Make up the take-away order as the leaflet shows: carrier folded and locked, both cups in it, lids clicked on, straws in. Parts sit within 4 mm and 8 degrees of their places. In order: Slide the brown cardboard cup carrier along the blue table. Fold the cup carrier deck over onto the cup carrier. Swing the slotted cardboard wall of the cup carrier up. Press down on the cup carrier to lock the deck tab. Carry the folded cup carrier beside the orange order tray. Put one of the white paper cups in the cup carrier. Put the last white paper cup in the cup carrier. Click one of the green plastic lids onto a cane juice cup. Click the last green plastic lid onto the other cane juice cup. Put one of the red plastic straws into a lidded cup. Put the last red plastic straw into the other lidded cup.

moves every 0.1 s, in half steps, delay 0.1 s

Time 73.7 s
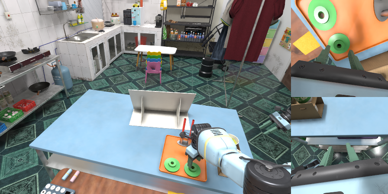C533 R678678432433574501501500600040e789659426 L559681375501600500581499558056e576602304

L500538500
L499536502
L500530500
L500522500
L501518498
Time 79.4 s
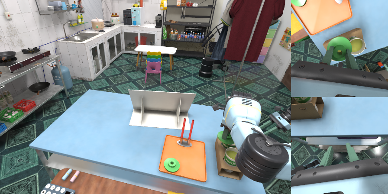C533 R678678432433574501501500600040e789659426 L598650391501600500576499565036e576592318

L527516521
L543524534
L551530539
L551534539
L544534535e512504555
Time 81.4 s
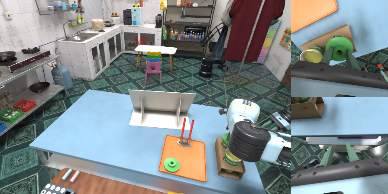C533 R678678431433574500501500600040e789659425 L613665403500600500576500565040e578596337

L500494500
hold
hold
hold
hold
L500500500
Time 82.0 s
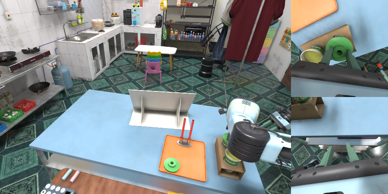C533 R678677432433574501501500600040e789659426 L613665403501600500576499565040e578596336

L500504500500500500512
hold
hold
hold
L501498498
L497480498
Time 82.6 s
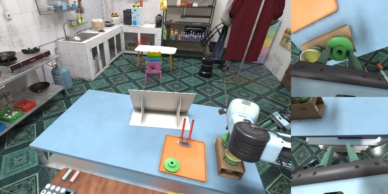C533 R678678432433574501501500600040e789659426 L613665403501600500576499565052e578596336

L486462496500500500504
L454464487e493480468
L421478480
L401492475
L398504473
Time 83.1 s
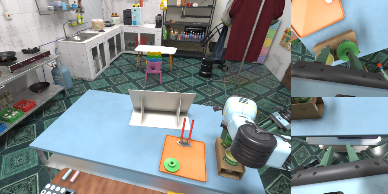C533 R678678432433574501501500600040e789659426 L601658400501600501576499565056e577593329

L400520472
L401530475
L401538475e498508471
L404540474
L404538474
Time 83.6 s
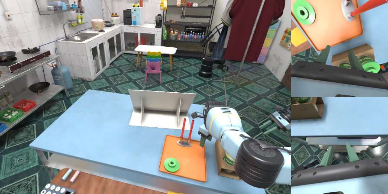C533 R678678432433574501501500600040e789659426 L573665392501600500576499565056e575596317

L404540474
L403538476501498503500
L403538476
L407538476e501510514
L417534480
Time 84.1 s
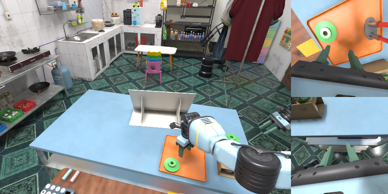C533 R678678432433574501501500600040e789659426 L546676385501600500576499565056e575601316

L436524486
L459516490
L481508496
L494502499
hold
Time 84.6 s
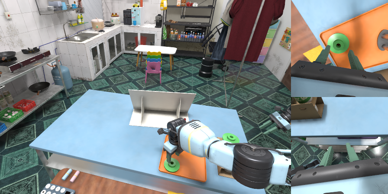C533 R678678432433574501501500600040e789659426 L534681381500600500576500565056e575604321

hold
L498516499
L497534498
L499540497
L500536500
L500530500
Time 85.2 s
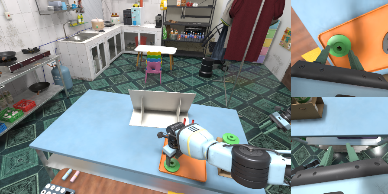C533 R678678432433574501501500600040e789659426 L534687381500600500576500565056e576606322

L500522500
L500516500
L500514500
hold
hold
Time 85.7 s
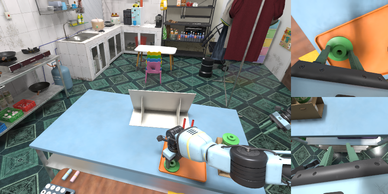C533 R678678432433574501501500600040e789659426 L534692381500600500576500565056e576609324

L500502500500500500473
hold
hold
hold
hold
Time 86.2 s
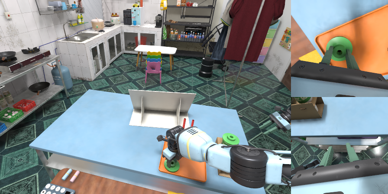C533 R678678432433574501501500600040e789659426 L534692381500600500576500565037e576609324

hold
hold
L503482499501500498492
L509458496
L534442490e493464457
L560438484500498500500
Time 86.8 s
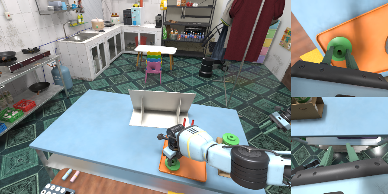C533 R678678432433574501501500600040e789659426 L534688381500600500576500565035e576607321

L578440478500496500500
L586446476498496499500
L587448477
L589448478499496497500
L590448476
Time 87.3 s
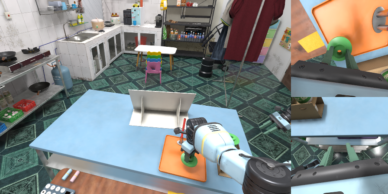C533 R678678432433574501501500600040e789659426 L555672375499600500574500567035e576600304

L590448476498496499500
L590448476498496499500
L588448475499496497500
L583450477499496497500
L577456480
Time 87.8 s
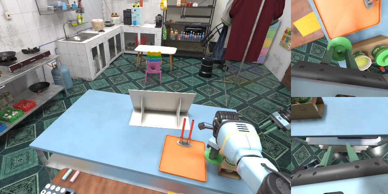C533 R678678432433574501501500600040e789659426 L580658369500600501571500570035e578598292

L557468485498498499500
L538478490
L519490495
hold
hold
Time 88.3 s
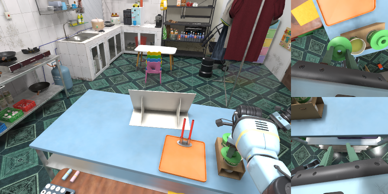C533 R678678432433574501501500600040e789659426 L593650366500600500570500571035e579597290

L512506511
L525514524
L539524536e489490551
L548530544
L547534543
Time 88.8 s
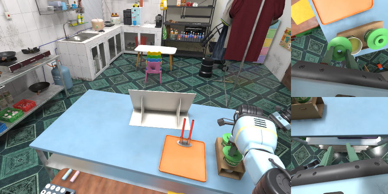C533 R678678432433574501501500600040e789659426 L598653370500600500570500571035e577596297

L541536537
L525534524
L513532510
L503526502
L500518500
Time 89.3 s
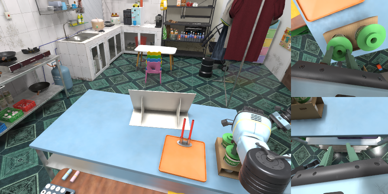C533 R678678432433574501501500600040e789659426 L607662379500600500570500571036e575597310

L500514500
L500514500
L500514500
L500520500
L500526500
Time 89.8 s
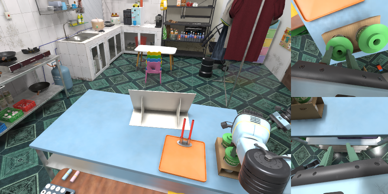C533 R678678432433574501501500600040e789659426 L607665379500600500570500571038e575598310

L500528500
hold
hold
L501516498
L501506498
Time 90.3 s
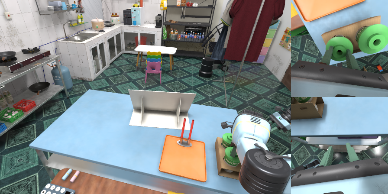C533 R678678431433574501501500600040e789659426 L607666379499600500570501571039e575598311

L501500498
L501494498
hold
L500494500
hold
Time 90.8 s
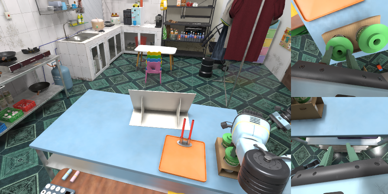C533 R678678432433574501501500600040e789659426 L607665379500600500570500571039e575598310

hold
hold
L500502500
L500504500500498500513
L500504500
hold
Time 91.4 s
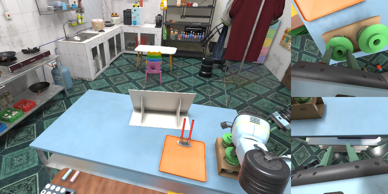C533 R678678432433574501501500600040e789659426 L607665379500600500570500572047e575598310

hold
L500498500
L499480502
L492460507500502500483e502482501
L468456528e500478512
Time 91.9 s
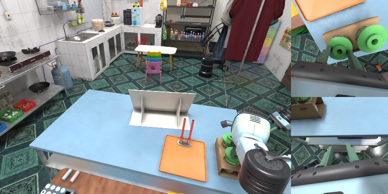C533 R678678432433574501501500600040e789659426 L607662379500600500570500572052e575598310

L445462551500504500500
L431468564
L426464568500504500500
L426468568500504500500
L426468568502504501500
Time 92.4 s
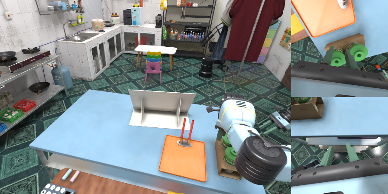C533 R678678432433574501501500600040e789659426 L590652394501600500572499569035e575594317

L426468568501504503500e509482556
L426470568501504503500e512480563
L428470564502504501500e515484566
L435476557499504502500
L452478544501504503500
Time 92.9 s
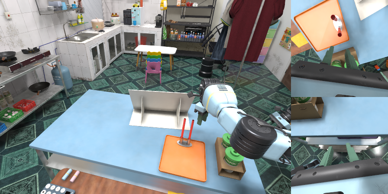C533 R678678432433574501501500600040e789659426 L570643412501600500575499566035e578590334

L470488529
L483496513
L495500504
hold
L500500500500500500500
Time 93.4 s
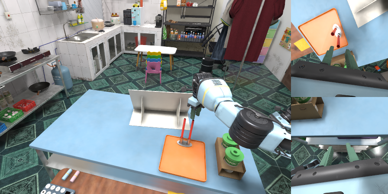C533 R678678432433574501501500600040e789659426 L564641417500600500576500565035e581589342

hold
hold
L496516500
L490534501
L491552499
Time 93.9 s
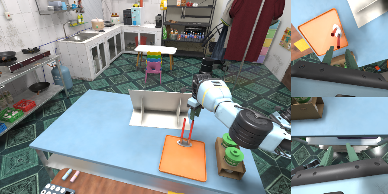C533 R678678432433574501501500600040e789659426 L563643417500600500576500565035e581589342

L496560500
L498554499
L502540501
L502530501
L500522500e501502503
